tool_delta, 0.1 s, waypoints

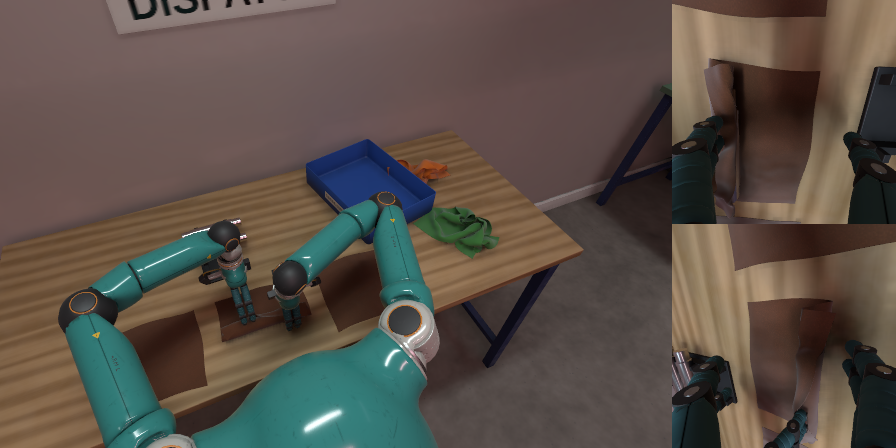R -126 914 603, -16 91 38, 36 41 -84, 126, tips 0 -76 145, 12 74 146, -12 74 147. L -244 927 620, 0 100 -1, -40 1 92, 126, tips 0 75 145, 12 -74 147, -12 -74 146. Base. Camera 977, 1 72 69, 100 -1 0

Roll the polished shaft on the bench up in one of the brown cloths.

R500497506506499500499t500500500i500500500m500500500 L500500500499500500500t500501500i500500500m500500500
